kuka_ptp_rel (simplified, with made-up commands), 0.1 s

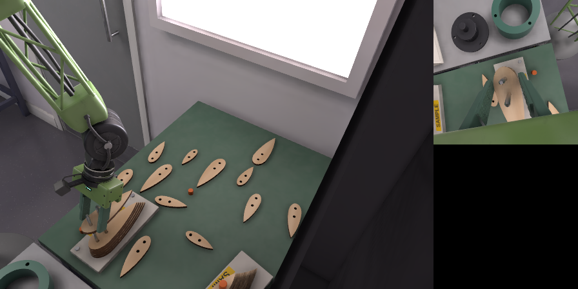R joints 10 30 127 -32 38 147, 599 -178 128, -24 -29 -93, -77 64 0, 49. Torso joints 605. Camera 816 -636 827, 11 71 -70, 99 -11 4

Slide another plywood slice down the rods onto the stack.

PTP_REL {A1 -1.13, A2 1.54, A3 -0.80, A4 -1.91, A5 3.26, A6 2.59}
GRIP(45.8)
